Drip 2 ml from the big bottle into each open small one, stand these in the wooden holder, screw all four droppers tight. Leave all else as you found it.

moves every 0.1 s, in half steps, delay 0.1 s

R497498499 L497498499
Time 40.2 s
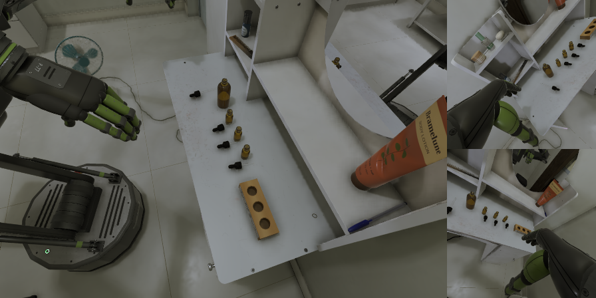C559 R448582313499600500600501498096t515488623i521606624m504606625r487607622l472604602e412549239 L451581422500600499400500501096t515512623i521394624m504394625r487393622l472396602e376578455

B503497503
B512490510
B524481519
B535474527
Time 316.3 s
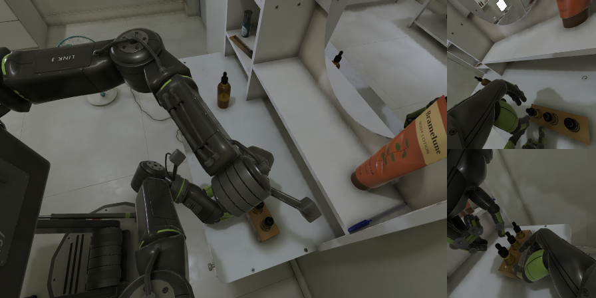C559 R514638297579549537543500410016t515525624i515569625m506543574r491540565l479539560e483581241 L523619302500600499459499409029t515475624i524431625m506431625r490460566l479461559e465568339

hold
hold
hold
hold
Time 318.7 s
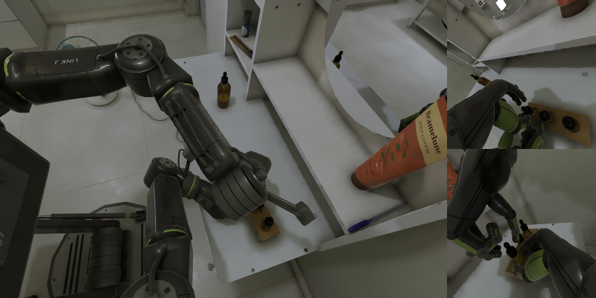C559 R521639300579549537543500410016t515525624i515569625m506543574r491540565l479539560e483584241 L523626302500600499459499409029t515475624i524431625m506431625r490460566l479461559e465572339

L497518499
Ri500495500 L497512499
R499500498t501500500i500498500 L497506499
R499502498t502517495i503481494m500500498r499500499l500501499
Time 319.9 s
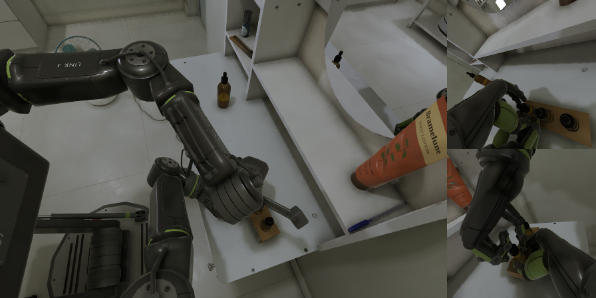C559 R521640300579549537543499410007t516532623i516564625m507544567r490540559l479540554e482585241 L522630302500600499459499409029t515475624i524431625m506431625r490460566l479461559e465574339

Rt504541477i509456473m500500497r500501498l500501498
hold
hold
Rm500501498r499501499l500501499
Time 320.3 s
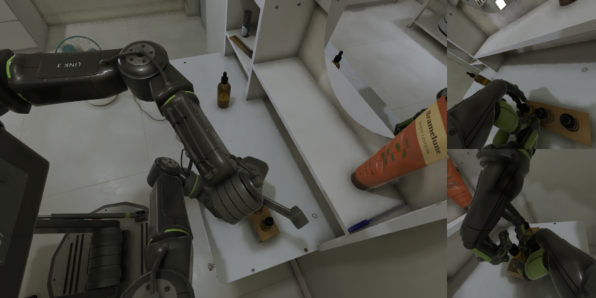C559 R521640300579549537543499410007t516532623i516564625m507544564r491541557l479540552e482585241 L522630302500600499459499409029t515475624i524431625m506431625r490460566l479461559e465574339

Lt500497500i500505500m500505500
Lt500496500
Rr500502499 Li500505500m500505500
Lt500497500i500505500m500505500
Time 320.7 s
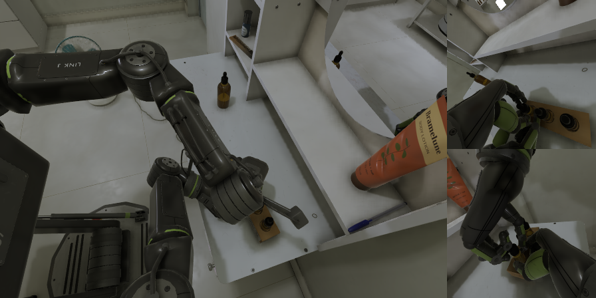C559 R521640300579549538543499410007t516532623i516564625m507545562r490542556l478541551e482585241 L522630302500600499459499409021t515472624i524435625m506436625r490460566l479461559e465574339

Lt500497500i500505500m500505500
Lt500497501i499500500m500505500
Lt500501500i499502499m500501499
Lt500496499i499505499m500502499
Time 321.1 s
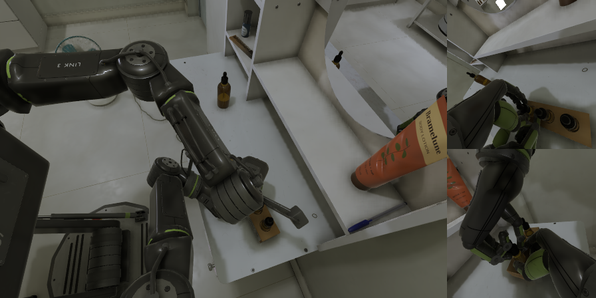C559 R521640300579549537543499410007t516533623i516564625m507545562r490543556l478541551e482585241 L522630302500600499459499409017t515471625i524438626m506440626r490460566l479461559e465574339

Lt501492497i499506498m500503498r500500497l501500498
hold
L499498498500506500500i499506498m500504498r500500497l501500497
L502496499500546500500m500504499r500500497
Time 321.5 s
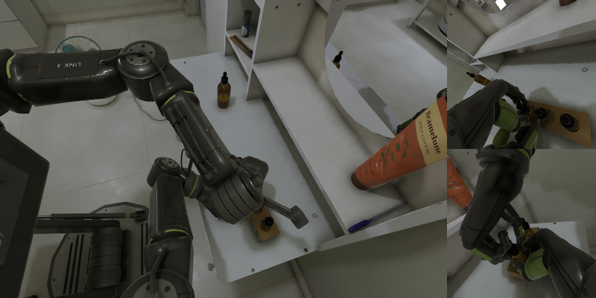C559 R521640300579549537543499410007t516533623i516564625m507545562r490543556l478541551e482585241 L522630302500600499459499409015t515470624i524438625m506440625r490460564l479461558e465574339

L503496501502590499500t500493499r500500497l501500497e481480580
L501496504502612499500r500500497
L501498502500618500500t500491498r500500497l500500498
L500498500498616501500t500489497l500499498e463504591
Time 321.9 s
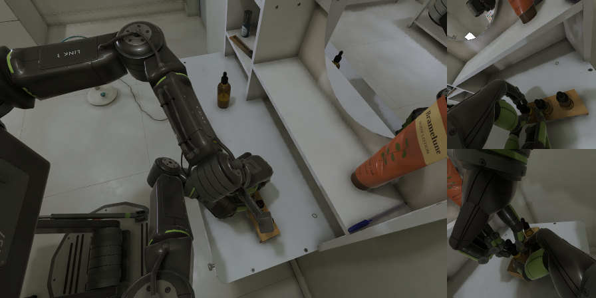C559 R521640300579549537543499410007t516533623i516564625m507545562r490543556l478541551e482585241 L523630302500600501416500446015t516470624i523439625m506441625r491460560l480461554e462571353

L499498498498612501500t500488497i499506499r500499498e462496576
L499498498497598499500m500504498l500499499
Rt503540478 L499496498497584499500i499508498r499499499l500499499e480506534
L501498497498574501500t500490497
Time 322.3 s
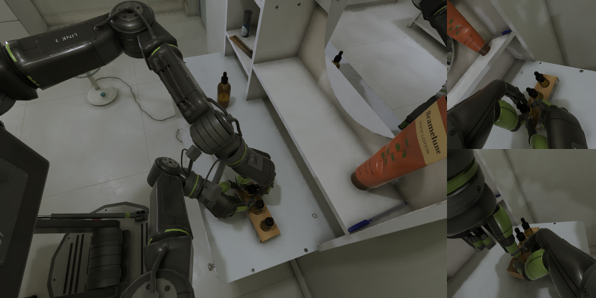C559 R521640300579549537543499410007t516533623i516565625m507545562r490543556l478541551e482585241 L523630302500600500405500532014t516469624i524438626m507441625r491460558l479460552e453571371

L501498497499554498500t500495499i500504499m500502499
L500496500499524498500t501500500i500499500m500499500r501500500l500501501
Lt500502500i499497500m500497500
L499498498t500504500i499495500m500496500
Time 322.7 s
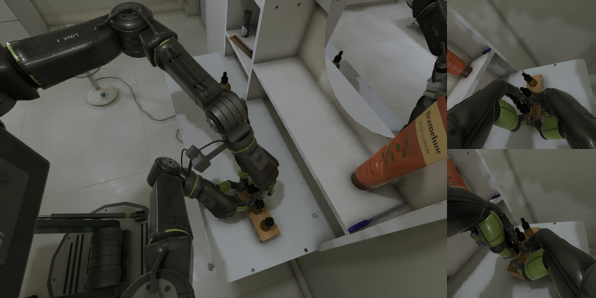C559 R521640300579549537543499410007t516533623i516565625m507545562r490543556l478541551e482585241 L523629302501600500420501560017t516470624i524437626m507440625r491459557l479460552e452573372

Lt499505500i499494500m500492500r500501502l500500502
Lt499503500i500496499m500494500r499501504l500500503
Lt499500500l501501503
Li501500500r499499505l501501503
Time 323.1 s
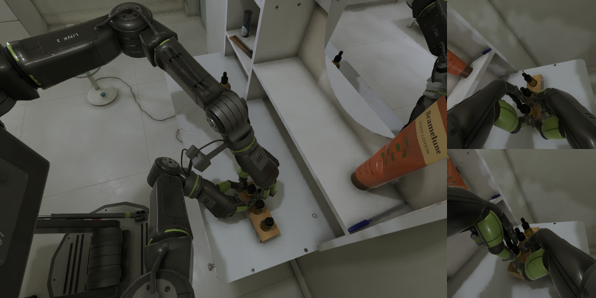C559 R521640300579549537543499410007t516533623i516565625m507545562r490543556l478541551e482585241 L523629302501600500420501560027t515475624i523432625m507432625r490460560l478460555e452573372

L497498499500480500500r500499504
L497498499500450500500i500501500r500499503l500500502e506494492
L499498498500430500500r500500502
L499500498500418500500l500500502
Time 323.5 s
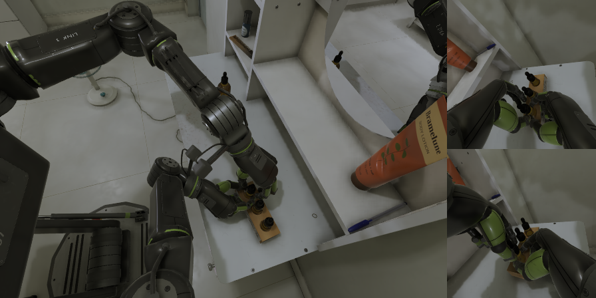C559 R521640300579549537543499410007t516533623i516565625m507545562r490543556l478541551e482585241 L523629302501600500408501538026t515474624i524432626m507432625r490459565l479461558e453572370

L497498499502404499500e529488448
L497498499502394499500
L499496498502388499500e537492411
L499498498500382500500
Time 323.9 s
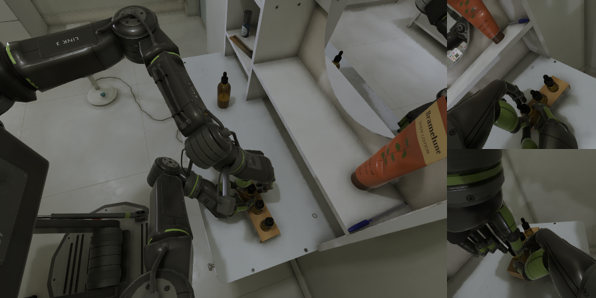C559 R521640300579549537543499410007t516533623i516565625m507545562r490543556l478541551e482585241 L523630302501600500403501477026t515474624i524432625m507432625r490460566l479461560e458571362

L499496496501382502500
L497498497501400502500t500495500i500505500m500505500e522512404
L495498497503446501500
Lt500495500i500505500m500505500
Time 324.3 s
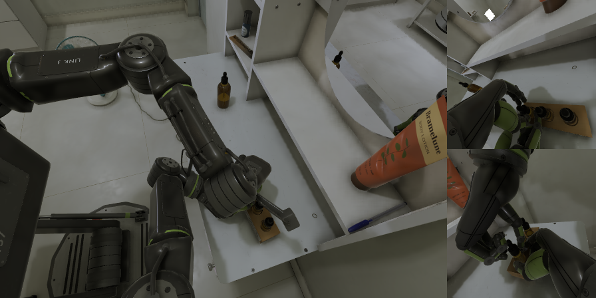C559 R521640300579549537543499410007t516533623i516565625m507545562r490543556l478541551e482585241 L523630302501600499452499412024t515473624i524434625m507433625r490460566l479461560e465572341

Lt500501500i500505500m500505500
Li500505500m500505500
L497498499500500500500i500501500m500505500
Rt502540478i509455472 Lt501494499i500501499m500501499
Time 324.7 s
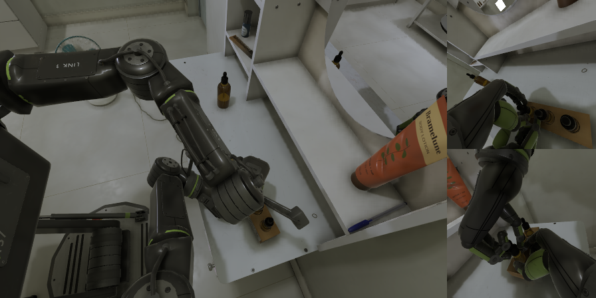C559 R521640300579549537543499410007t516533623i516565625m507545562r490543556l478541551e482585241 L523629302500600500458500409017t515473625i524440626m507440626r490460566l479461560e465572339

Lt501489498i499503499m499501499r500500499l500499499
Lt501489497i499504498m499502498r500500497l501500497
Li499505499m500504498l501500497
L500498500500518500500r500500497l501499497
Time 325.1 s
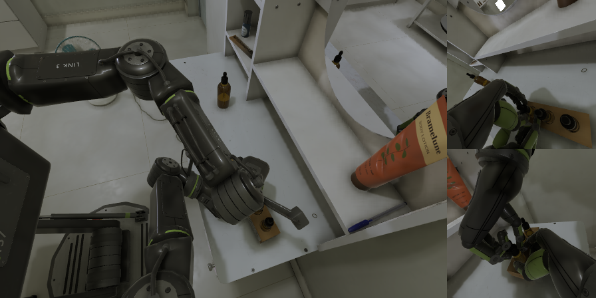C559 R521640300579549538543499410007t516533623i516565625m507545562r490543556l478541551e482585241 L523629302500600500458500409015t515470624i524439625m506440625r490460565l479461558e465572339

L501500502500564500500r500500497l501500497
L501500502500602500500i499506498r500500497l500500498
L499500503500616500500t500490498r500500497l500500498e471490601
L500500500500616500500t500489497m499504498r500499497l500499498
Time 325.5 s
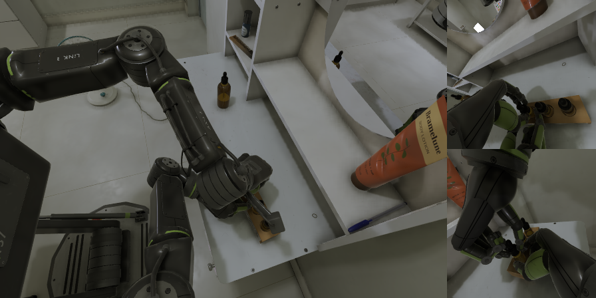C559 R521640300579549538543500410007t516533623i516565625m507545562r490543556l478541551e482585241 L523630302500600500417500444015t515470624i524440626m507440625r490460560l479461554e461570355

L499500498498614501500t500488497i499506498l500499498e460500588
L497500499498608501500r500499498e466500567
L500498500499592498500m500504499l500499499
L502500499497578499500r499499499l500499499
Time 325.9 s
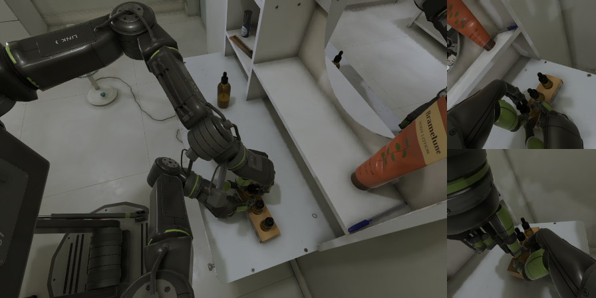C559 R521640300579549538543500410007t516533623i516565625m507545562r490543556l478541551e482585241 L523630302500600501401500515014t515470624i524440625m506441624r490459558l479460552e455570368

L499500498498570501500t500492498i499505499m500503499
L500498500498542501500t500497499i500502499m500501499r501500500e497510505
L502498499498514501500t500501500i500499500m500499500r501501501l500501501
L499498498500502500500t500503500i500497500m500497500
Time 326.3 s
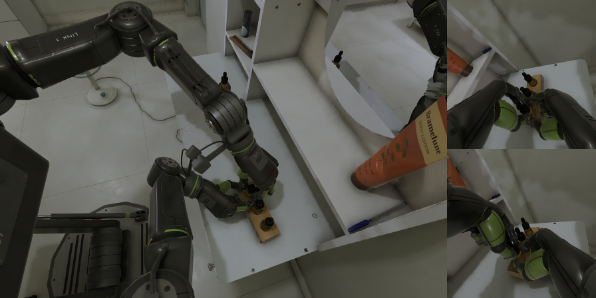C559 R521640300579549538543500410007t516533623i516565625m507545562r490543556l478541551e482585241 L523630302501600500420501560015t516470624i524439626m506440625r491458557l478459551e453573372

Lt500505500i500495500m500495500
hold
Lt500501500i500496500m500496500r500501502l500500502
Ll501501504
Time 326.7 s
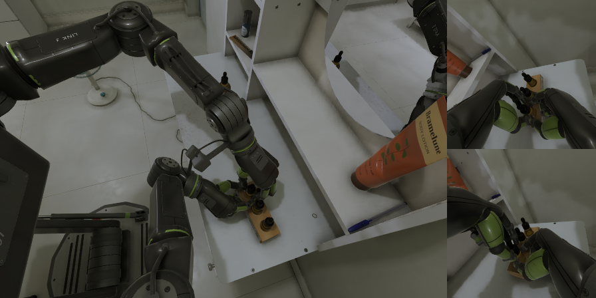C559 R521640300579549538543500410007t516533623i516565625m507545562r490543556l478541551e482585241 L523630302501600500420501560025t516475624i524434626m506435625r491459558l478460552e453573372

L499498498500494500500m500498500r499499504l500501502
L499498498500468500500r499500504l500500502e501496497
L497498499500440500500t499500500l500500502
L497498499502426499500r500501503
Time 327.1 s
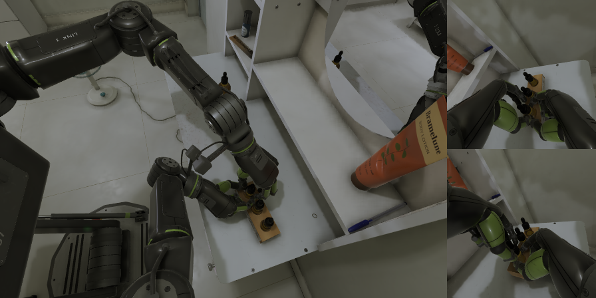C559 R521640300579549538543500410007t516533623i516565625m507545562r490543556l478541551e482585241 L523630302500600500414501551026t516474624i524432626m506433625r490459562l478461555e453572372

L499498498502412499500r500500502l501500502
L499498498500400500500r500500502
L499498498500390500500l500500502e537494422
L499498498502386499500
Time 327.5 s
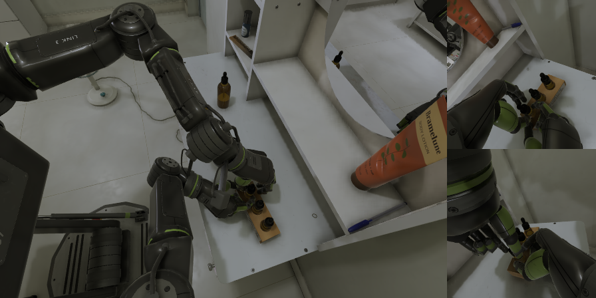C559 R521640300579549538543500410007t516533623i516565625m507545562r490543556l478541551e482585241 L523630302500600499402500479026t515474624i524432626m506433625r490460565l479461558e459570360

L497496497502382499500e536508395
L497498497501384502500t500497500i500503500m500501501
L497498497501418502500t500495500i500506500m500504501
L495500497503466501500t500495500i500506500m500505500
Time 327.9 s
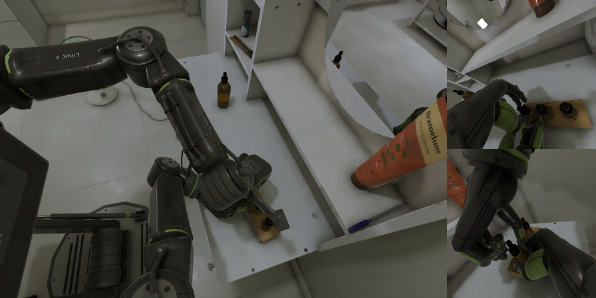C559 R521640300579549538543500410007t516533623i516565625m507545562r490543556l478541551e482585241 L523630302501600499451500413024t515473624i524434626m506433626r490460566l478461559e465573340

Lt501500500i500506500m500506500
Lt500501500i500506500m500506500
Li500507500m500505500
Li499501499m500506499
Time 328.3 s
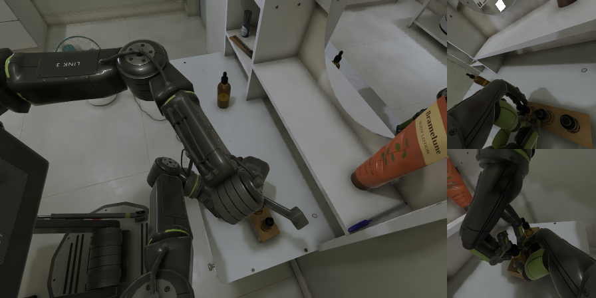C559 R521640300579549538543500410007t516533623i516565625m507545562r490543556l478541551e482585241 L523630302501600500458500409017t515472625i524440626m506440626r490460566l478461559e465573339

Lt500495499i499503499m500502499
Lt501490498i499504498m500502498r500499499l501500499
Lt501488497i499506498m500503498r500500497l501500497
Lt501490498
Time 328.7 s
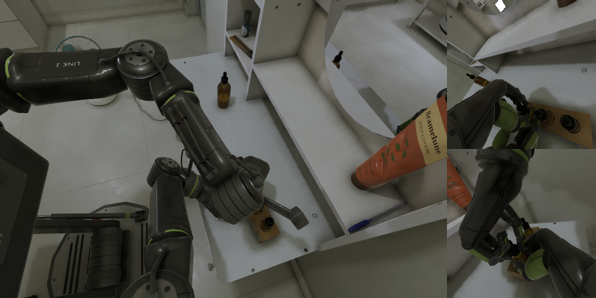C559 R521640300579549538543500410007t516533623i516565625m507545562r490543556l478541551e482585241 L523630302501600500458500409015t515472625i524442626m506441625r490460565l479461559e465573339

L500498500500534500500t501491498r500500497l501500497e495490529
Rt501539479 L500498500500582500500m500504498r500500497
L498500501498610501500r500500497l500500498e474482598
L498500501498616501500t500490497i499506498m500504498r500500497l500500498
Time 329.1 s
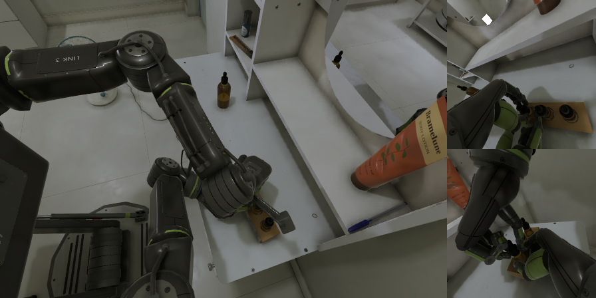C559 R521640300579549538543500410007t516533623i516565625m507545562r490543556l478541551e482585241 L523630302500600500426500433014t516471625i524442626m506442625r490460561l479460555e462570352

L498500501500616500500t500489497i498507498m500505498r500499497l500500498e462496593
L500500500500614500500t500488497l500499498
L500500500500602500500r500499498l500499498e466500562
L498500501498586501500i499508497
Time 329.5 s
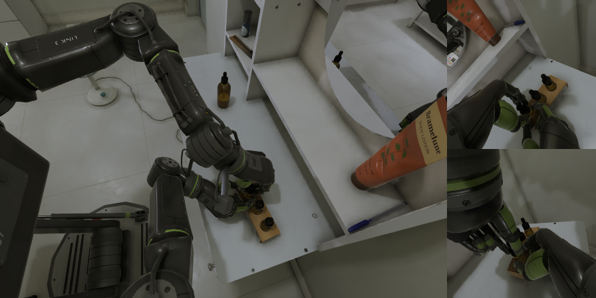C559 R521640300579549538543500410007t515533623i516565625m507545562r490543556l478541551e482585241 L523630302500600501400500503014t516471624i524441626m506442625r490460558l479460553e456570366

L500498500498576501500t499489497r500499499l500499499
L500498500497560499500t499494499i499505499m500503499
L500498500497530499500t500499500i499500500m500501500r500500501l500500501
Lt500502500i499498500m500498500l500501501
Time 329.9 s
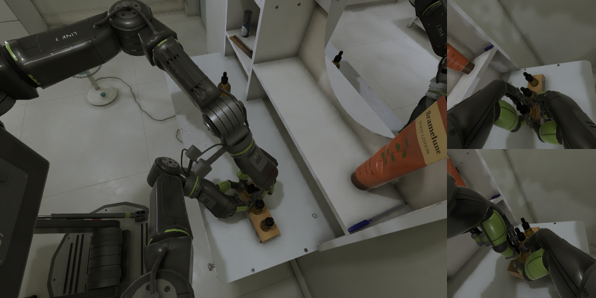C559 R521640300579549538543500410007t515533623i516565625m507545562r490543556l478541551e482585241 L523630302501600500418501557014t516471624i525441626m506441625r490459557l478459551e453572372

L500500500t500504500i499496500m500496500
Lt499506499i500491499m500492499r500501502l500500501
Lt499503500i500491499m500493500r500502503l501502503
Lt499499500i500496499r500500506
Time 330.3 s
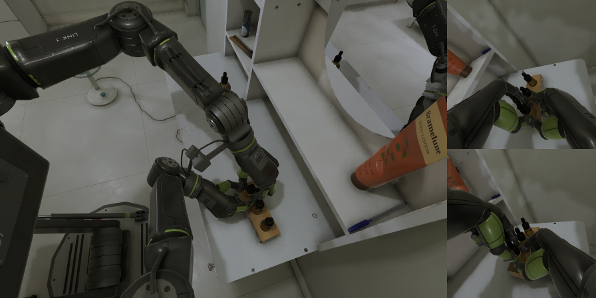C559 R521640300579549538543500410007t515533623i516565625m507545562r490543556l478541551e482585241 L523630302501600499420501560026t516476624i524434626m506435625r491460559l478460553e452573372

Lr499499504l501501504
L497498499502486499500r499499503
L497498499502456499500i500501500r500500502l500500503
L499498498500434500500r500500502
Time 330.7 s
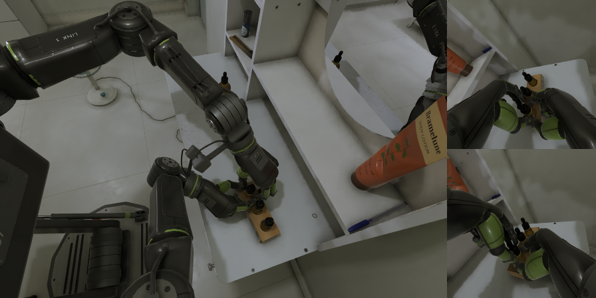C559 R521640300579549538543500410007t515533623i516565625m507545562r490543556l478541551e482585241 L523630302501600500415501552027t515474624i524432625m506432625r490460564l479461557e453571371

L499498498500420500500
L499498498500406500500r500500501l500499501
L499496498500396500500
L499496498500388500500e540498412
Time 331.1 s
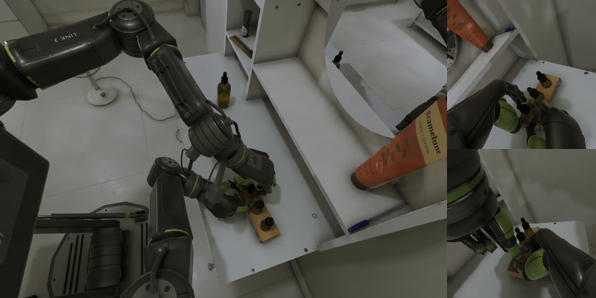C559 R521640300579549538543500410007t515533623i516565625m507545562r490543556l478541551e482585241 L523630302501600499400500491027t515474624i524432625m506432625r490460566l479461559e458570362

L497498497502384499500
L497498497503382501500e533512392
L497500497501394502500
L495498497501438502500
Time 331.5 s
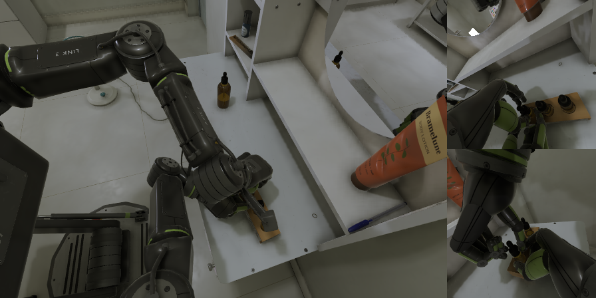C559 R521640300579549538543500410007t515533623i516565625m507545562r490543556l478541551e482585241 L523630302501600499435500424027t515474624i524432625m506432625r490460566l479461559e464571346

L495498497501478502500
hold
hold
hold
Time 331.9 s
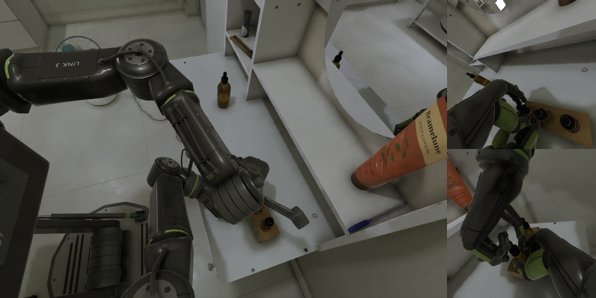C559 R521639300579549538543500410007t515533623i516565625m507545562r490543556l478541551e482585241 L523630302500600500458500409027t515474624i524432625m506432625r490460566l479461559e465572339

hold
hold
hold
hold
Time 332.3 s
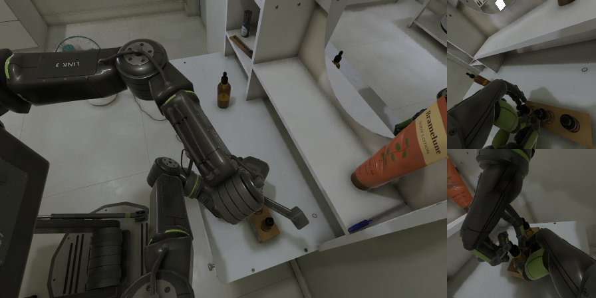C559 R521639300579549538543500410007t515533623i516565625m507545562r490543556l478541551e482585241 L523630302500600500458500409027t515474624i524432625m506432625r490460566l479461559e465572339

hold
hold
hold
hold
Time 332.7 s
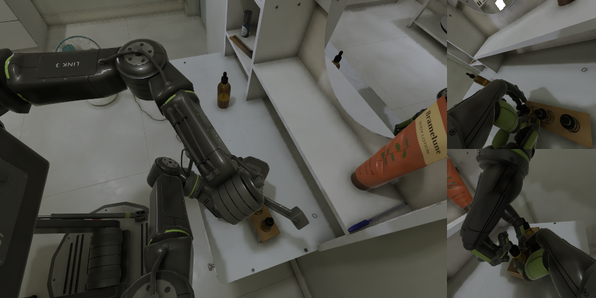C559 R521639300579549538543500410007t515533623i516565625m507545562r490543556l478541551e482585241 L523630302500600500458500409027t515474624i524432625m506432625r490460566l479461559e465572339

hold
hold
hold
hold
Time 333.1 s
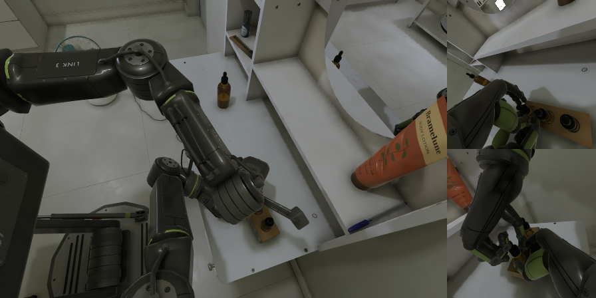C559 R521639300579549538543500410007t515533623i516565625m507545562r490543556l478541551e482585241 L523630302500600500458500409027t515474624i524432625m506432625r490460566l479461559e465572339

hold
hold
hold
hold
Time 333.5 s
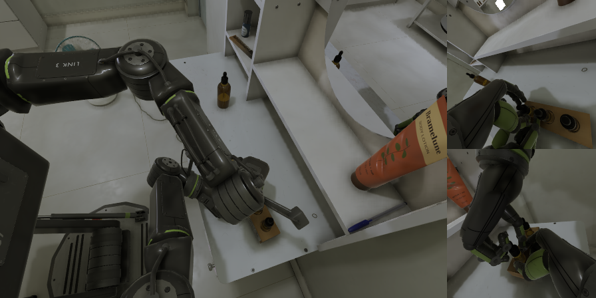C559 R521639300579549538543500410007t515533623i516565625m507545562r490543556l478541551e482585241 L523630302500600500458500409027t515474624i524432625m506432625r490460566l479461559e465572339

hold
Lt500495500i500504500m500505500
hold
Lt500495500i500504500m500505500
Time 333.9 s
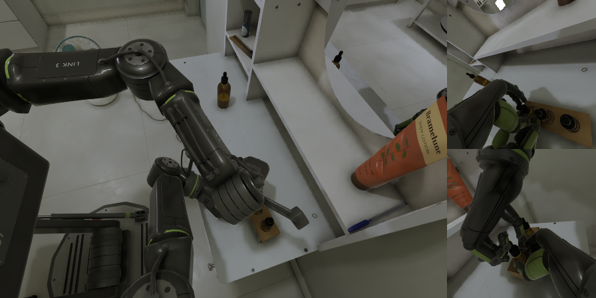C559 R521639300579549538543500410007t515533623i516565625m507545562r490543556l478541551e482585241 L523630302500600500458500409024t515473624i524433625m506434625r490460566l479461559e465572339

Lt500501500i500504500m500505500
Lt500501500i500504500m500505500
Li500504501m500501500
Li500505500
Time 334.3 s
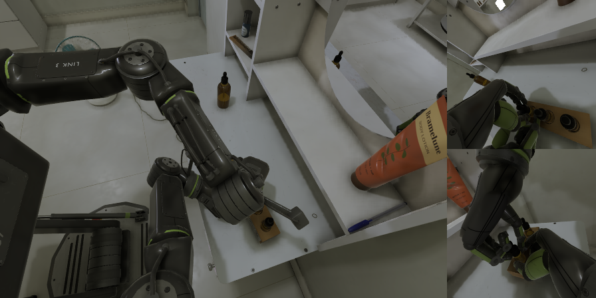C559 R521640300579549538543500410007t515533623i516565625m507545562r490543556l478541551e482585241 L523630302500600500458500409018t515472625i524439625m506440626r490460566l479461559e465572339

Lt500495499i500501499m500503499
Lt501490497i499502498m500505498r500500498l500500498
Lt501489497r500500497l501500497
L500498500500512500500i499504499m500505498r500500497
